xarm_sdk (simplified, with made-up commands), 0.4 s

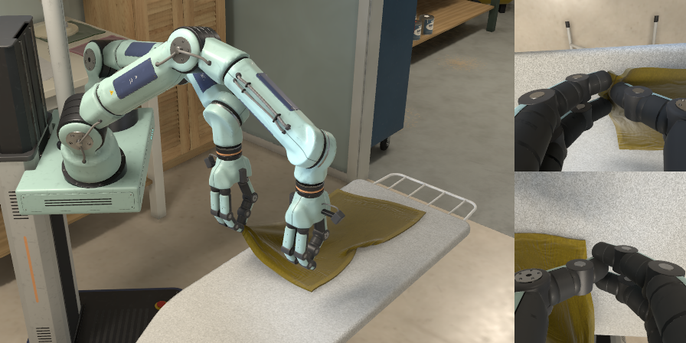R 591 -594 992, 0 0 -100, -71 -71 0, 0, tips 0 -3 171, 15 1 177, -15 5 173. L 433 -442 991, 5 -9 -99, 71 71 -3, 0, tips 0 22 175, 15 2 176, -15 2 176. Camera 419 -1880 1950, 4 87 -49, 100 -5 0
right.set_servo_cartesian([590.9, -594.2, 992.1, -179.8, 0.1, -45.0])
right.set_gripper_position(0)
right.move_thumb(0.0, -3.0, 171.3)
right.move_index(15.2, 0.8, 176.5)
right.move_middle(-15.2, 5.0, 172.6)
left.set_servo_cartesian([433.4, -442.3, 991.1, -178.4, 5.8, 135.3])
left.set_gripper_position(0)
left.move_thumb(0.0, 22.1, 175.2)
left.move_index(15.2, 2.4, 175.5)
left.move_middle(-15.2, 1.7, 176.3)

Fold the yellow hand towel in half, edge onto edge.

right.set_servo_cartesian([590.5, -594.3, 992.4, -179.9, 0.2, -44.9])
right.move_thumb(0.0, -0.8, 168.7)
right.move_index(15.2, -4.7, 172.8)
right.move_middle(-15.2, 8.3, 173.6)
left.set_servo_cartesian([433.4, -442.0, 990.7, -178.1, 5.7, 135.3])
left.move_thumb(0.0, -3.8, 163.5)
left.move_index(15.2, 18.9, 166.3)
left.move_middle(-15.2, 19.1, 166.4)
